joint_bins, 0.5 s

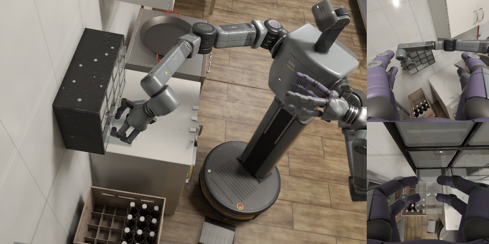R joints 97 23 -79 51 -130 92 -22, 879 -234 1366, 44 -43 -79, -70 -71 0, 36, tips 22 -28 156, 22 28 156, -22 27 156, -22 -27 156. L joints 25 50 19 133 -65 66 -122, 407 108 1632, 38 -92 -7, -88 -33 -34, 151, tips 22 88 176, 22 -88 176, -22 -88 176, -22 88 176. Torso joints 850. Camera 1226 370 2448, -43 -37 -82, -78 62 13

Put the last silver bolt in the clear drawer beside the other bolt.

125 164 128 219 142 151 154 62 128 128 128 128 128 128 128 128 128 128 128 128 129 128 126 127 128 127 128 255 128 128 128 128 128 128 128 128 128 128 128 128 128
